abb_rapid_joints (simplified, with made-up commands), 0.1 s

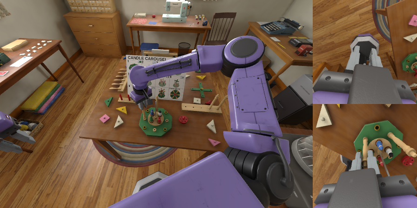R joints 120 30 56 102 -44 -79 66, 491 -104 927, 1 2 -100, 28 -96 -2, 16. L joints 131 78 69 120 61 128 -154, 403 329 1050, 0 0 -100, 50 -87 0, 27. Torso joints 716. Base. Camera 119 -29 1425, 56 -24 -79, -39 -92 0
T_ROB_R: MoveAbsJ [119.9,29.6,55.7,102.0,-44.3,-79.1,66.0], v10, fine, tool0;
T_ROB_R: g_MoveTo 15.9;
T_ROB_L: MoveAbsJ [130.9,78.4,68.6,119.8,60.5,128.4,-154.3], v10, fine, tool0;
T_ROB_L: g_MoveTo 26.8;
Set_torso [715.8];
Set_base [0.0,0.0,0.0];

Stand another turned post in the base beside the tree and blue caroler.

T_ROB_R: MoveAbsJ [119.6,29.5,55.6,101.9,-44.6,-78.9,65.9], v20, fine, tool0;
T_ROB_R: g_MoveTo 8.8;
Set_base [-0.1,0.0,0.0];
